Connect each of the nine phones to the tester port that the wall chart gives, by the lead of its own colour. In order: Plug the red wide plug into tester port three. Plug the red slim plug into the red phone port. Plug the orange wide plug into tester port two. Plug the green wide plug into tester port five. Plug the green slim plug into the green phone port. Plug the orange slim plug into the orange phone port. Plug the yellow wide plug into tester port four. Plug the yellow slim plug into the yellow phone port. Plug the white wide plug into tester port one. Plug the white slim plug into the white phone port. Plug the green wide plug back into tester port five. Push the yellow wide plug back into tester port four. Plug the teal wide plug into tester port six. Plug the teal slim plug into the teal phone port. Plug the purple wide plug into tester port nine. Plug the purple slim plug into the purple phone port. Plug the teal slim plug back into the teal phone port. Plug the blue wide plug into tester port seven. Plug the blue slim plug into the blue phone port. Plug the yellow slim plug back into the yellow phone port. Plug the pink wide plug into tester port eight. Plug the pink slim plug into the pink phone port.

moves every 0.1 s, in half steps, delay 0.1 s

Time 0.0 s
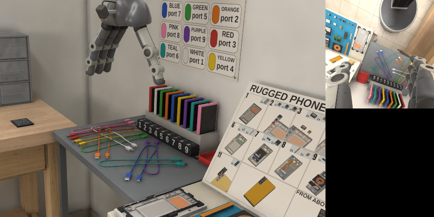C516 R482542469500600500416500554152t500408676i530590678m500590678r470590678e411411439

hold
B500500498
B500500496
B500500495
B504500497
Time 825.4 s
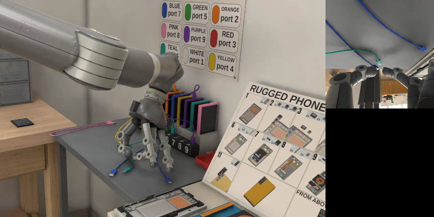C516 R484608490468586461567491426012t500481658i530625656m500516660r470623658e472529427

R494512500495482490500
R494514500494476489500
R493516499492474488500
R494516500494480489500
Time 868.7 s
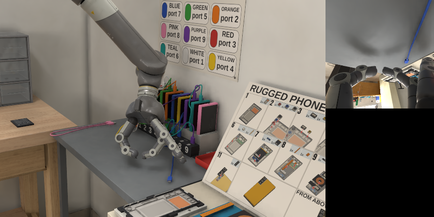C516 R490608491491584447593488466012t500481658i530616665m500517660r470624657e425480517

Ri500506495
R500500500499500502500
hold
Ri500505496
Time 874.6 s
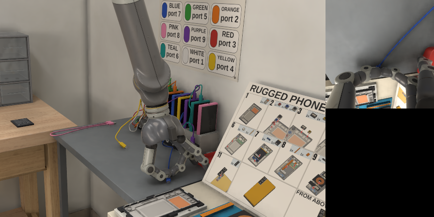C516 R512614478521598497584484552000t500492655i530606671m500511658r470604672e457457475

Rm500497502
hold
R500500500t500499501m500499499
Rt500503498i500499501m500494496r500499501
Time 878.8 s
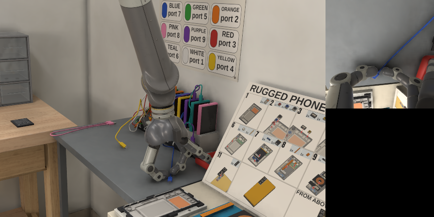C516 R511616482513599503582487555009t500483657i530625657m500516660r470624657e462458467

R500504500i500501499
Ri500502498
Rt500499501
Ri500499501
Rt500499502
hold
R498504499504498498500
R494502498510498498500t500498502
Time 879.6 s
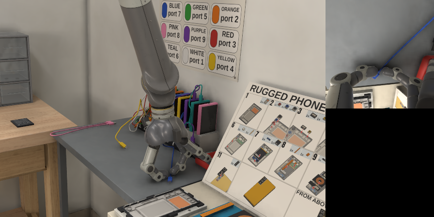C516 R511616482513599503582487556009t500483657i530625656m500516660r470624657e462459467

R488502495
R481502492
R477504493501500498500
R477504493t500497503
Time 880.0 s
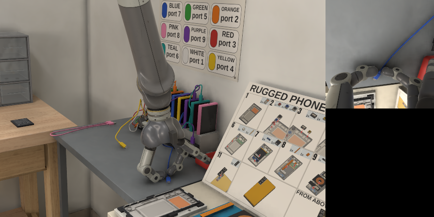C516 R509616481514599507582484556009t500483657i530625657m500516660r470624657e463457462

R481504492497504503500
R484504494493508505500
R489504498492510503500t500496503
R489504498492510503500
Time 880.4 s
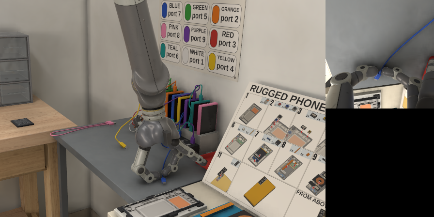C516 R505616480513599504584487553009t500483658i530625657m500516660r470624657e462456464

hold
R496502499499502502500
Rt500496502
Rt500496502
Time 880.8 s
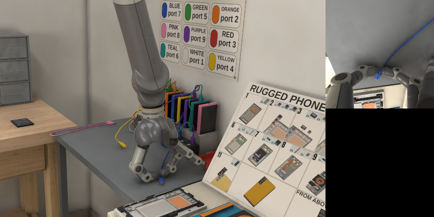C516 R504616480512599501586489550010t500483658i530625657m500516660r470624657e460456469

Rt500503501m500496500
Rt500505500m500495500
R497504500m500495500
Rt500505499m500495500
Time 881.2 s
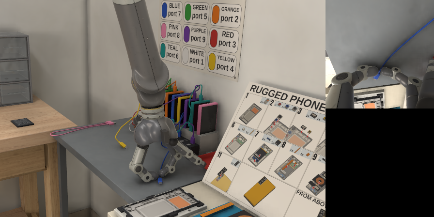C516 R504616480512599501586490550004t500485658i530625657m500512660r470624657e460456469

Rt500504500m500495500
R500502500t500499500m500495500
Rm500495500
Rm500495500
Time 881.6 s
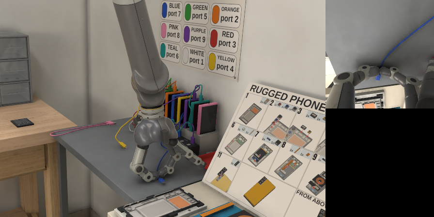C516 R504616480512599501586489550000t500487658i530625657m500508660r470624657e460456469

Rt500501499m500499499
Rt500503499i500498502m500497498r500498502
Rt500504498i500494505m500496497r500494505
Ri500492507r500492507
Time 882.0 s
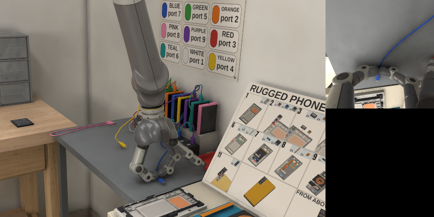C516 R504616480512599501586489550000t500487658i530624658m500507660r470623658e460456469

R499500502t500503499i500492506m500496498r500492506
R493490508498502499500i500493506r500493505
R488480514498508499500i500494504r500495504
R486482517496514499500i500494504r500493504
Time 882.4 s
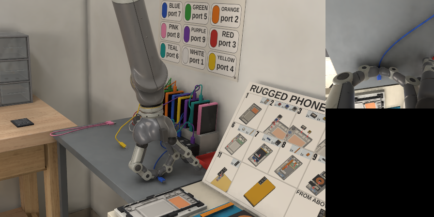C516 R503615481512599500587489549000t500487658i530614666m500507660r470614666e459455470

R486492517493520499500r500495503
R483498520493526499500i500495503r500498501
R480500523491530498500i500495503r500495502
R480500523491530498500r500495503
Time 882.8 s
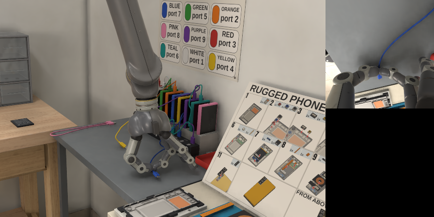C516 R499613484512599494594491533000t500488658i530608670m500506660r470609669e453454480

R479500524491530498500i500496502r500495503
R480500523491530498500
R482500524491528498500
R483502520491522498500
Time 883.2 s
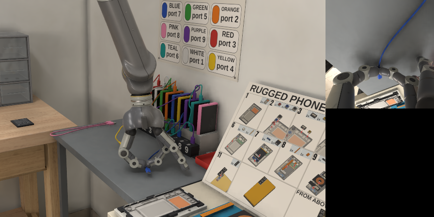C516 R495613489511598485599490511000t500488658i530603672m500507660r470603672e443457495

R487504515494516498500
R488508514496512499500
R487512512497510500500
R492510509
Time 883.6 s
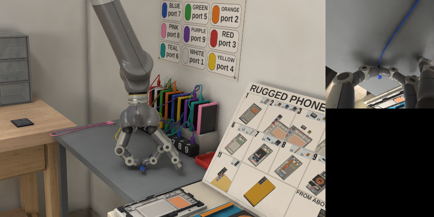C516 R492615493510597479599490498000t500488658i530603672m500507660r470603673e436461503

hold
R500500500500500500500
hold
hold
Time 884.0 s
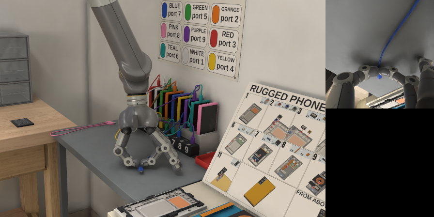C516 R491615494510597479599489497000t500488658i530604672m500507660r470603673e435463505

Rt500500499i500505497m500499499r500506497
Rt500497500i500510493m500505500r500515490
Rt500494500i500519487m500509500r500519486
Ri500517488m500509500r500513490
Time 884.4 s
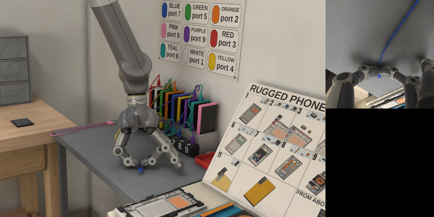C516 R491615494510597479599489497000t500486658i530610668m500509660r470612667e435463505

Rr500509492
hold
Ri500501499
hold
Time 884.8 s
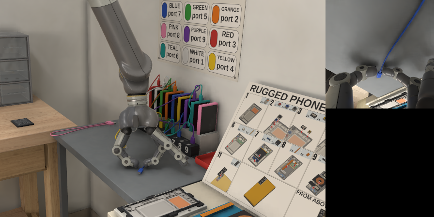C516 R491615494510597479599489497011t500482658i530624658m500516660r470624657e435463505

Rr500501500
R498498499497500500500
R500490500492504501500
R500480503483508501500
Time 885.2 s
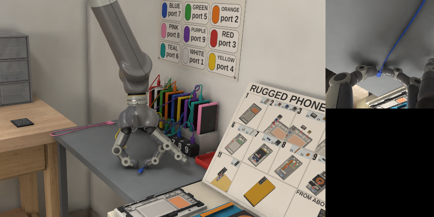C516 R491615493509597477599490497011t500482658i530623658m500517660r470626656e434463505

R500474503477508502500i500502498
R500474500476510500500
R501476490470510501500
R500480482469510502500
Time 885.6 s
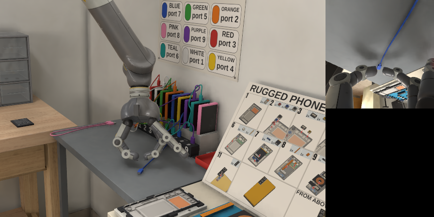C516 R491609493506592461599489491012t500481658i530623659m500517660r470625657e426468513

R500494482475510502500
R500504482480508501500
R500506487489504501500
hold
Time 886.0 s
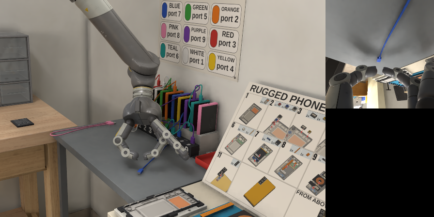C516 R491608489502584446598489486012t500481658i530623659m500517660r470625657e422477517

R500500500
hold
hold
R502508501500506500500
R503514503500514500500
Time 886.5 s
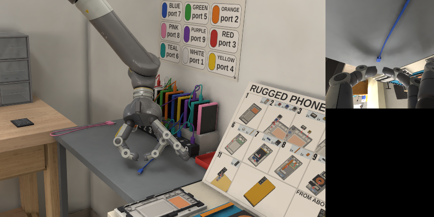C516 R491608489502584445598489486012t500481658i530623659m500517660r470625657e422479518

R505520504500520500500
R505520504500520500500
R502518501500514500500
R502514501
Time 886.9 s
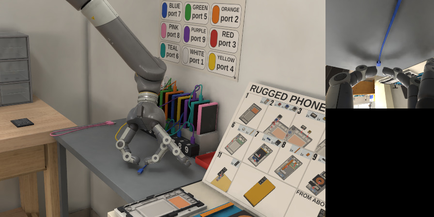C516 R492612489495583445596488474012t500481658i530623659m500517660r470625657e426484517

R502514501500502500500
R500516500
R500510500
hold
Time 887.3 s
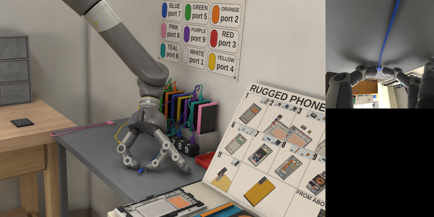C516 R492615490493583445595488471012t500481658i530623659m500517660r470625657e428488516

hold
Rt500504500i500502498m500496500
hold
R500502497t500504500m500495500
Rt500504500m500495500
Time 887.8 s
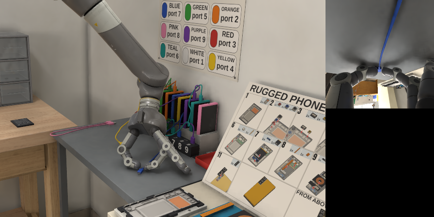C516 R492616490493583445595488471007t500484657i530622659m500514660r470625657e428488516

Rt500500499m500497499
R500502500t500501498i500500499m500495497r500497502
Ri500499501r500496503
Rt500503499m500495498r500496503
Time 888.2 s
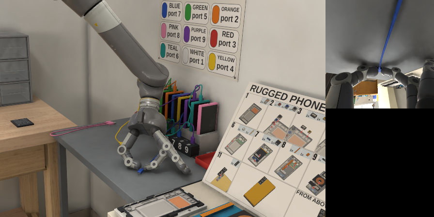C516 R492616489493583445595488471005t500484657i530620661m500513660r470623659e428488516

Ri500500499r500494505
Rt500504499i500499501m500494498
R500500500i500498502m500493497r500494505
R500488500i500494504r500495504
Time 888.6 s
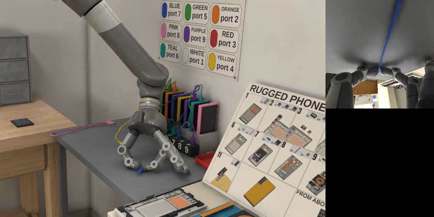C516 R492616489493583445595488471005t500485658i530620661m500513660r470617663e428488516

R498476499t500504498i500497502m500493496r500496503
R500472500t500506497i500497502m500492496r500497502
R500476500i500492505r500495503
R500484500r500493504
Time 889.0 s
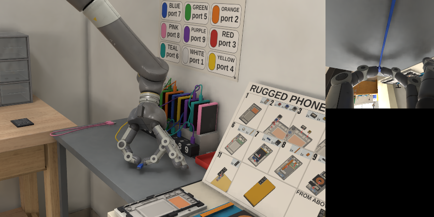C516 R492611489493583445595488471004t500484658i530615665m500512660r470612667e427484516

R500494500i500492505r500492505
Ri500492505r500492505
Ri500492505r500492505
R500496500503500500500t500506496i500492504m500490494
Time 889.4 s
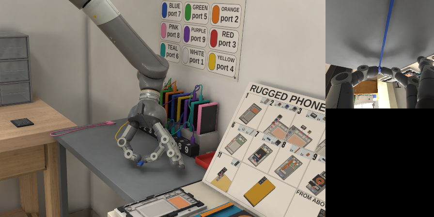C516 R492610489493583445595488471004t500485658i530604672m500512660r470603673e427483516

R500472500507502498500t500507496i500494503m500488494r500497501
R502448504511504496500i500495502
R504438514519506493500t500508495m500488493r500499500
R507438522528508489500i500497501r500497501
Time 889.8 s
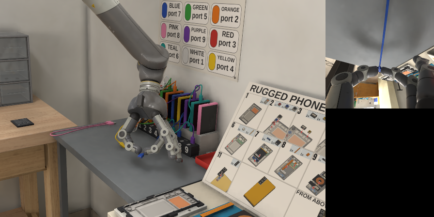C516 R492602490494587451594488468004t500485658i530596675m500512660r470598675e426475515

R509438529529510488500t500509495m500487492
R510440532529512488500t500510494m500484491
R510442535532512488500t500508495m500488493r500498501
R511442533533510486500t500509495m500487492
